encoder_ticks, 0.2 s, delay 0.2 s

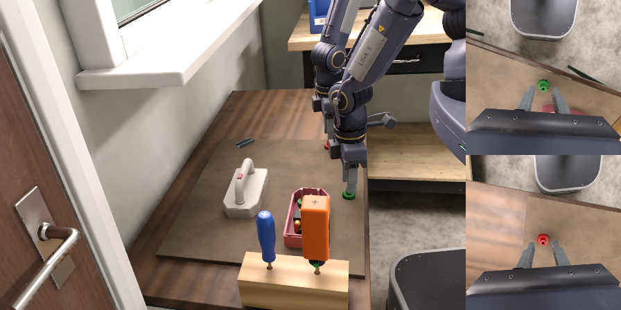R joints -5 45 -10 114 -34 25 29, 413 -204 61, 0 0 -100, 0 100 0, 36. L joints -25 57 -5 105 -31 29 51, 416 32 55, 0 0 -100, 0 100 0, 36. Torso joints 505. Camera 611 809 625, 7 -86 -51, -99 0 -14
1996,2555,1939,3344,1667,2329,2376,36,1763,2695,1996,3244,1693,2382,2629,36,505

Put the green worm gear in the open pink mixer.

1996,2555,1939,3344,1667,2329,2376,36,1764,2717,1989,3238,1689,2364,2632,36,505
